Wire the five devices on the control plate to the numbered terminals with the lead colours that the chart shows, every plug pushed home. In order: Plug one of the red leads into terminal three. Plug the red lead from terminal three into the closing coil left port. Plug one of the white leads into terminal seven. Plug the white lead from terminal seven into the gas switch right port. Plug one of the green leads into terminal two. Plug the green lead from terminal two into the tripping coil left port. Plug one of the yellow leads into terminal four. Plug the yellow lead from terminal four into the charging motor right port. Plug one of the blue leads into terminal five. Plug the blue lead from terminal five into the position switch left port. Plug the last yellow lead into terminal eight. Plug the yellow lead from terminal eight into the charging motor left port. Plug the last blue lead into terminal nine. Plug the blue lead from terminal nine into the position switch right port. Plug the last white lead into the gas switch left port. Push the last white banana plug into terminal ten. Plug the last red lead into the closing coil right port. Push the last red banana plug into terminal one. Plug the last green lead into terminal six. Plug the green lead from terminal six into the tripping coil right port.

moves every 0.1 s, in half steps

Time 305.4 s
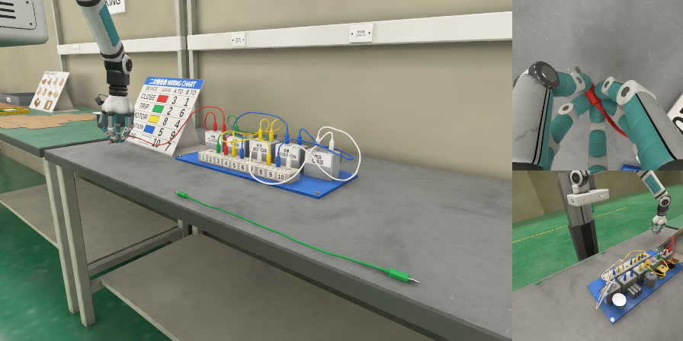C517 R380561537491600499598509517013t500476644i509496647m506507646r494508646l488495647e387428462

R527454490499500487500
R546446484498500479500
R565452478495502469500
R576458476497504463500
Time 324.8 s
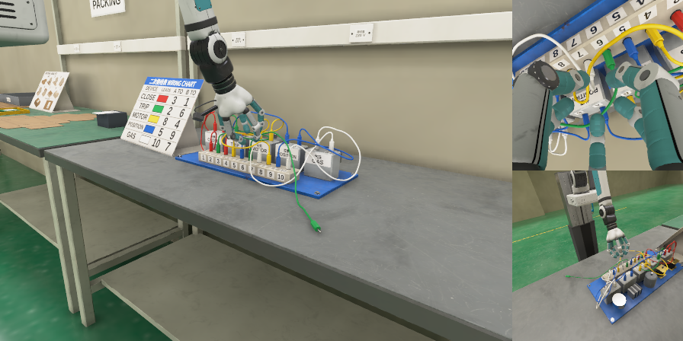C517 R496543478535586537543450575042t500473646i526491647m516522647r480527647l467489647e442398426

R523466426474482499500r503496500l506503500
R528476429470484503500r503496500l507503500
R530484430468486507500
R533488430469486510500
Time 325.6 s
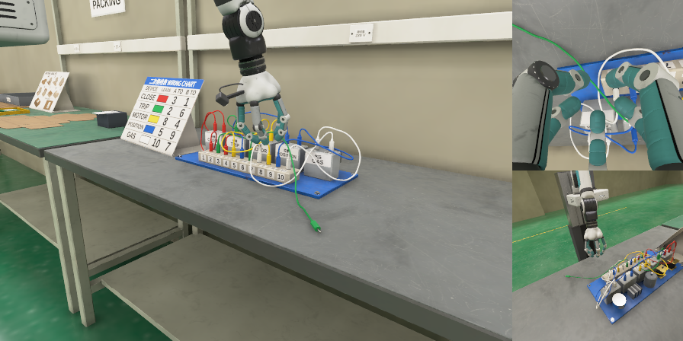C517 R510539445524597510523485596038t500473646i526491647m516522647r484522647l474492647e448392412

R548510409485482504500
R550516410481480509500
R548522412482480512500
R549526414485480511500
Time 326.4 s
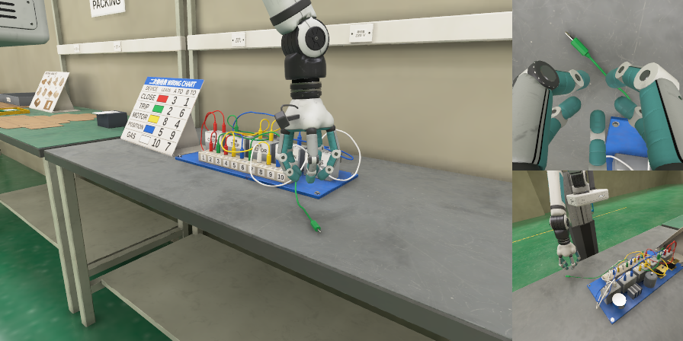C517 R530552410506600495493506600038t500473646i526491647m516522647r484522647l474492647e465407397

R518548468493482513500
R510544483496484509500
R503524492498490503500
R500506497
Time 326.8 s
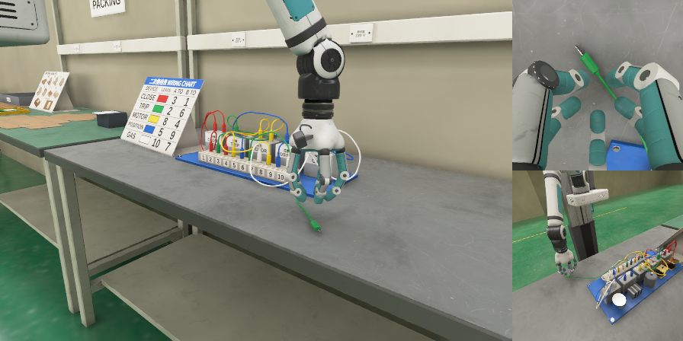C517 R532560406501600492482508598038t500473646i526491647m516522647r484522647l474492647e469417396

hold
hold
hold
R499526484
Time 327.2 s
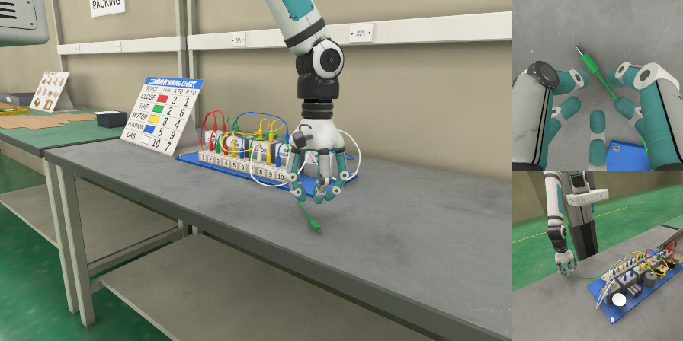C517 R532560406502600492483508598038t500473646i526491647m516522647r484522647l474492647e469417396

R501554471
R502558477500502500500
R501542491
R498526499
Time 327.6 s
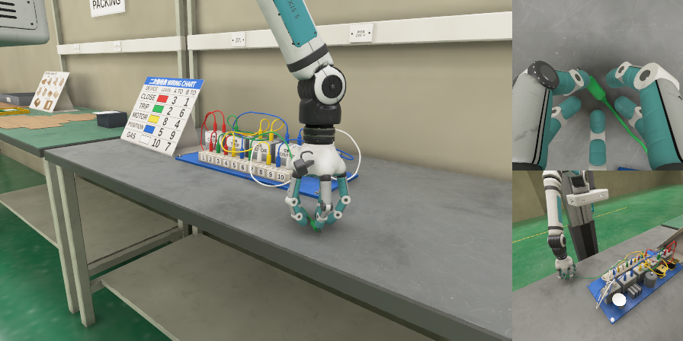C517 R532572402501600492483508598038t500473646i526491647m516522647r484522647l474492647e473426394

R497516500t500501501i498501500m499499500r501499500l502500500
R497510500t500499501i495502500m497496500r503496500l505501500
Rl505502500
R496510502i495502500m497496500r503496500l506502500
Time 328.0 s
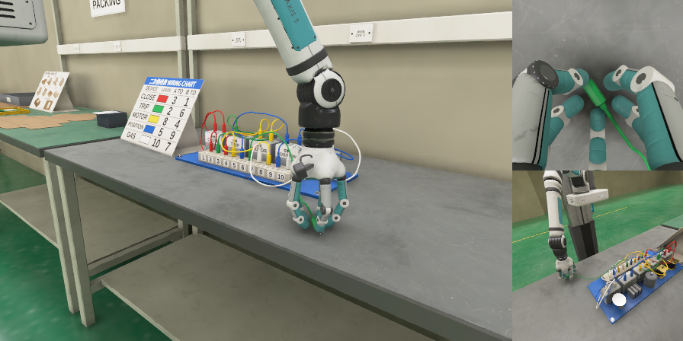C517 R533572402502600491484509598034t500472647i522493647m514519647r486519647l478493647e473428394

Ri495501500m497496500r503496500l506502500
Ri495501500m497496500r503496500l506502500
R496508502i495502500m497496500r503496500l506502500
R496506502t500501500i495502500m497495500r503495500l506502500
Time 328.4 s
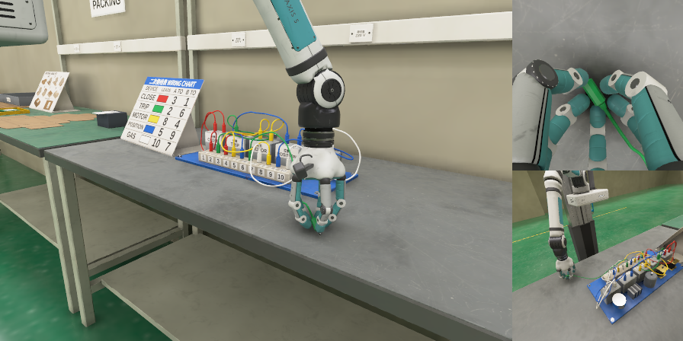C517 R533572402502600491484509598027t500471647i517495647m511515647r490515647l485495647e473428395

Ri495502500m497495500r503495500l506502500
R496504499i494502500m497495500r503495500l507502499
Rt500501500i494502500r504495500l507502499
R496502499t500505498i493502496m495494496r505494496l508502495
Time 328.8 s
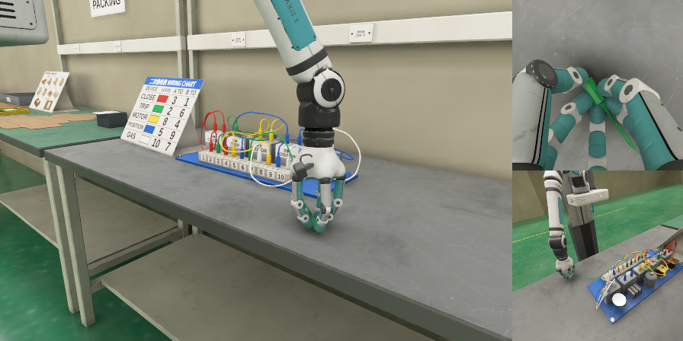C517 R533572402502600491484509598023t500470647i513496649m509512648r491511648l488496649e473428394

R496502499t500516493i479507486m486483486r513483486l522507485
R496496499t500525487i468510474m480473475r520473474l533511473
R496488499t500528485i466511471m479471472r521471471l535512470
R497476500
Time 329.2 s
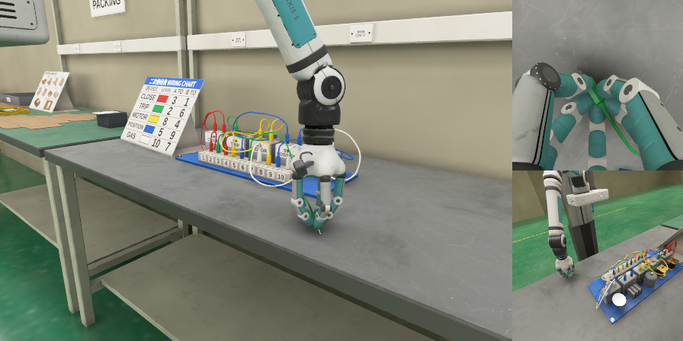C517 R532571402501600491483509598014t500478644i512496647m508509646r493508646l490496647e473426394

R497466500t500520489r520473473
R498450499t500520488
R497444498
R497462500
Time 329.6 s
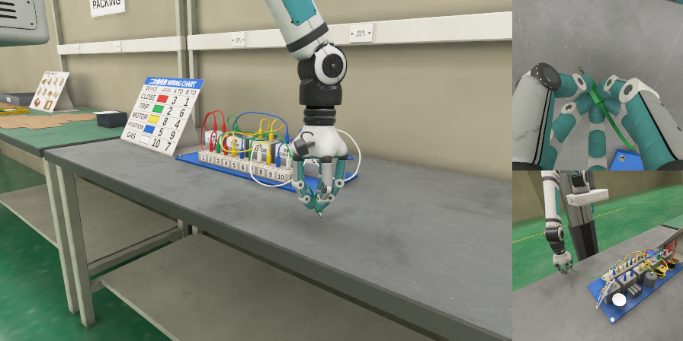C517 R533561402502600492483508598014t500478644i512496647m508509646r493508646l490496647e470419394

R497486500
hold
hold
R495474507501502496500
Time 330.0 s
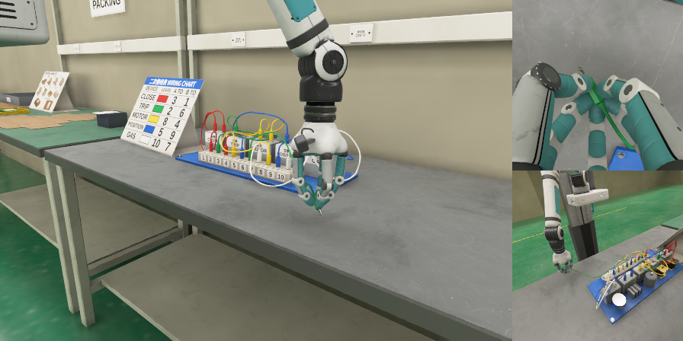C517 R532560402501600492484508598014t500478644i511496647m508509646r493508646l490496647e470418394

R490452517503506492500
R483440537507510487500
R476440554509514484500
R472442571513516482500
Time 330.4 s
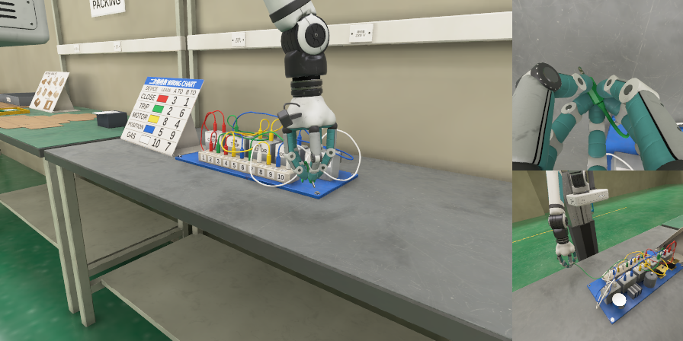C517 R529548412511599497493504600014t500478644i511496647m508509646r493508646l490496647e464406396

R466450582516514482500
R464456588517514483500
R463460589517514483500
R464464592517514487500
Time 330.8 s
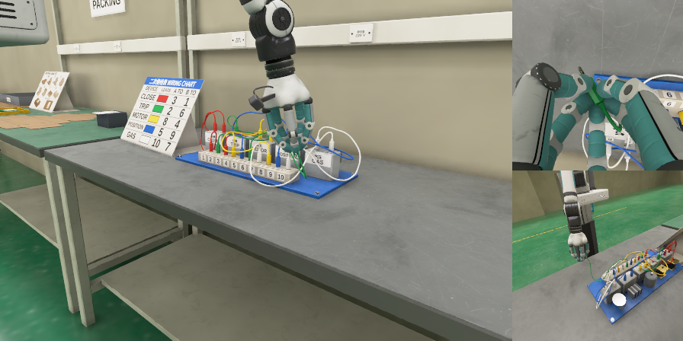C517 R522539431524597506503493600014t500478644i511496647m508509646r493508646l490496647e455395403

R464468592519512491500
R467472592521512491500
R465476590525512486500
R465476590529510484500
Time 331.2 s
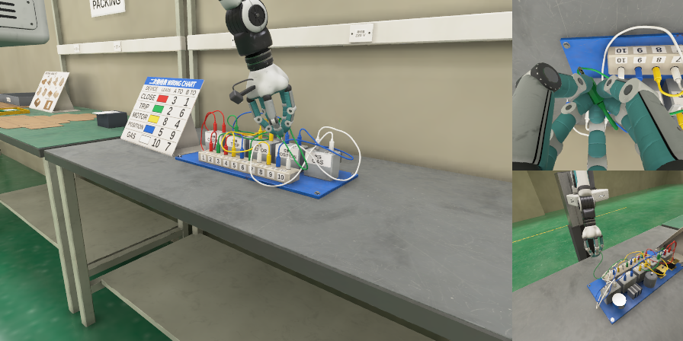C517 R516533452534592519511476596014t500478644i511496647m508509646r493508646l490496647e447390410

R463478589532510483500
R465482590532510486500
R464484592533508489500
R465484593531508495500
